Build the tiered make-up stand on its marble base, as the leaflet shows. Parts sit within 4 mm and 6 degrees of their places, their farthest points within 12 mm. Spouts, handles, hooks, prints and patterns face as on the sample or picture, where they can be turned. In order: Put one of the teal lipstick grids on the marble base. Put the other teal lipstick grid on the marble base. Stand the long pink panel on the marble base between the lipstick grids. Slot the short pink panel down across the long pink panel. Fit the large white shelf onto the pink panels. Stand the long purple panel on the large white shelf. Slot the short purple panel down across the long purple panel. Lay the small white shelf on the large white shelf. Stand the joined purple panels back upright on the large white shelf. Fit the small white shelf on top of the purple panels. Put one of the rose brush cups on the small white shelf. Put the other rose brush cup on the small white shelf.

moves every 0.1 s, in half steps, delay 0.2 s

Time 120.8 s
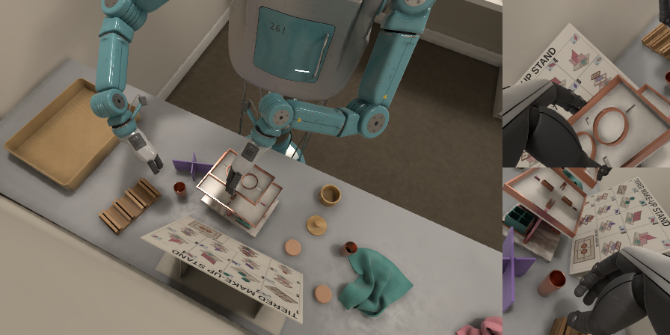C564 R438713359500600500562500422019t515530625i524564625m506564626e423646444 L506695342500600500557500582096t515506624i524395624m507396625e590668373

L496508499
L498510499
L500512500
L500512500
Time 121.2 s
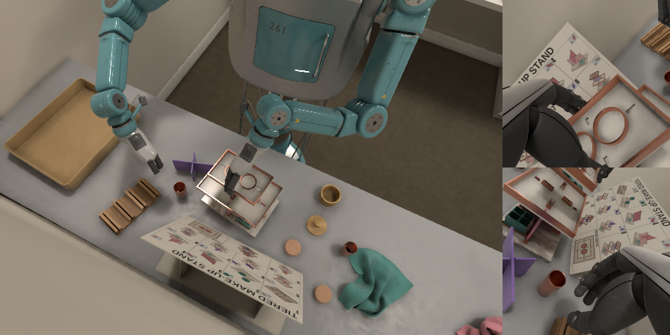C564 R438713359500600500562500422019t515530625i524564625m506564626e423646444 L505696342500600500557499582096t517506624i523395624m506396625e589668374

L500512500
L500510500t499479502m500511501
L499510502
L499510502
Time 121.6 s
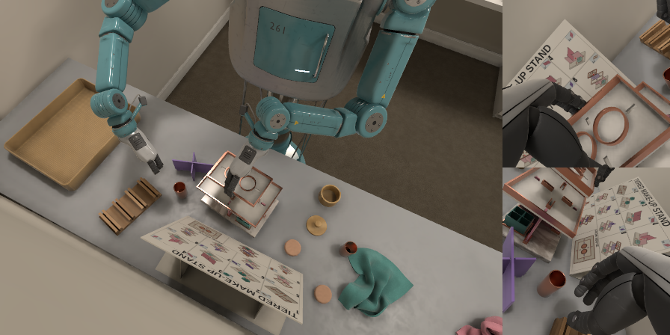C564 R438713359500600500562500422019t515530625i524564625m506564626e423646444 L505699342500600500557499582096t517506624i523395624m506396625e589669374

hold
L500502500
hold
hold
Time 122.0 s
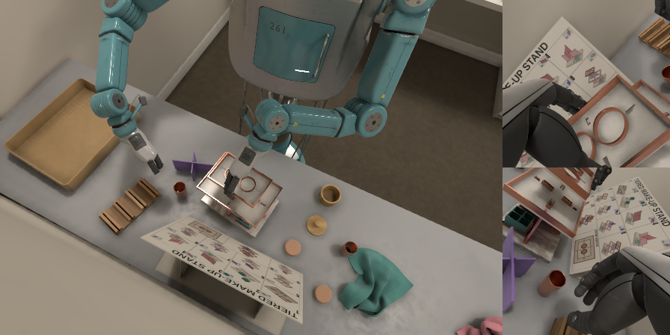C564 R438713359500600500562500422019t515530625i524564625m506564626e423646444 L505701342500600500557499582096t516506624i523395624m506396625e589669375

L500498500t500485502i500508503m500508501
L498496499t500495501i500503501m500503500
Lt500501500i500499500m500499500
Lt500501500m500499500
Lt500501500i500498499m500499500
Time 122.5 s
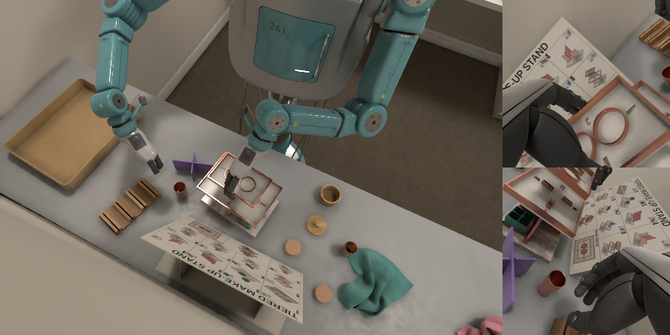C564 R438713359500600500562500422019t515530625i524564625m506564626e423646444 L505700342500600500557500582096t516508624i524394624m506396625e589669375

Lt500501500i500498499
Lt500504499i500498499
Li500500501m500499500
hold
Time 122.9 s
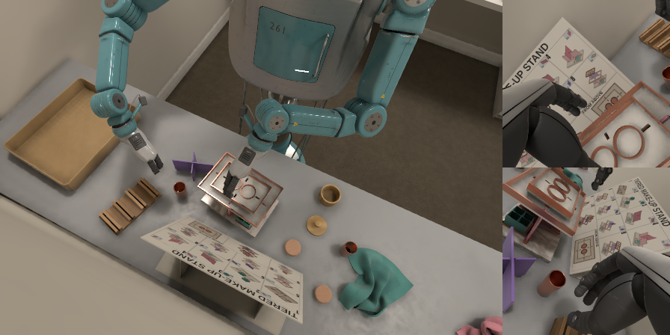C564 R438713359500600500562500422019t515530625i524564625m506564626e423646444 L505700342500600500557500582096t515510624i524392623m506395625e589669375

Li500502501
R502500501t500498500i500502500m501502500
R512502507496494505500
R522506514493488509500m500502500
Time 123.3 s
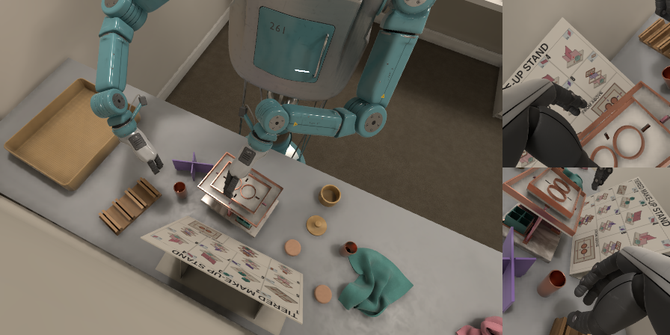C564 R438713359500600500562500422020t515529625i524564625m506564626e423646445 L505700342500600500557500582096t516512623i524394624m506394625e589669375

R530508521489482514500
R534508524485476516500
R533508523482474516500
R531508522482474516500
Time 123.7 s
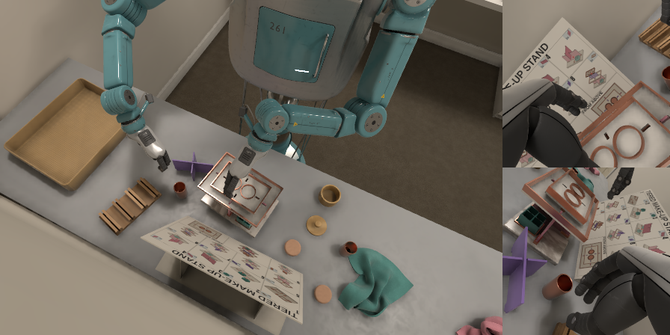C564 R443714362493599493570500428023t515528625i524566625m506566626e423646448 L505700342500600500557500582096t516513623i524394624m506394625e589669375

R528508522481474515500
R530508521479472514500
R527508521479472514500
R525508520477474513500
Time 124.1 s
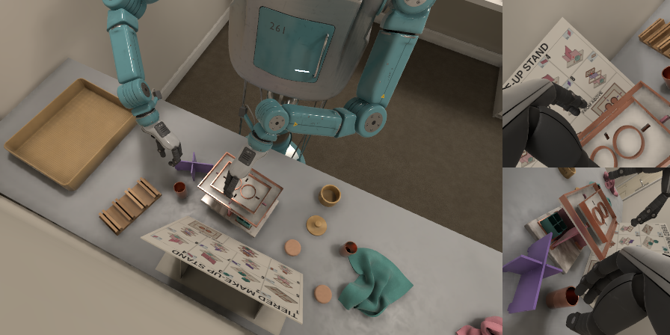C564 R450716367483595474584500446023t515528625i524566625m506566626e422645455 L505700342500600500557499582096t516513623i524394624m506394625e589669375

R524508518477474513500
R522508520477474510500
R525510520475474509500
R524512521475474509500
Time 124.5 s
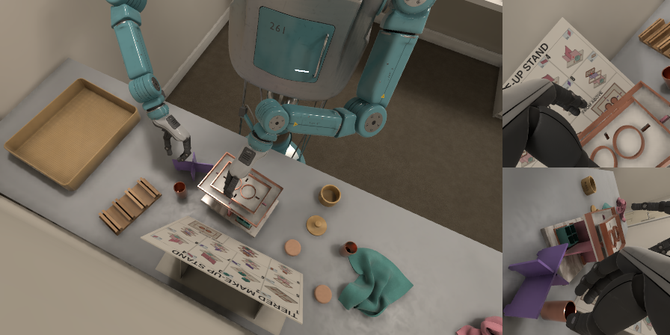C564 R455717370482587454593500464023t515528625i524566625m506566626e421645460 L505700342500600500557499582096t516513623i524394624m506394625e589669375

R527512521477472507500
R527512521475472506500
R528514522476474504500
R528518522478476503500
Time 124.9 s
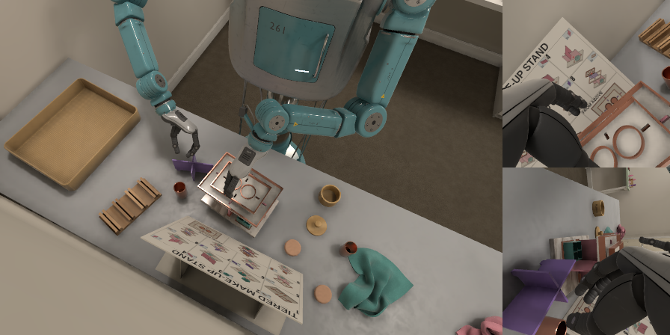C564 R461720374489576436599500483023t515528625i524566625m506566626e422646465 L505700342500600500557499582096t516513623i524394624m506394625e589669375

R522524517482482504500
R513526510489488501500e520526513
R505518504494494501500
hold
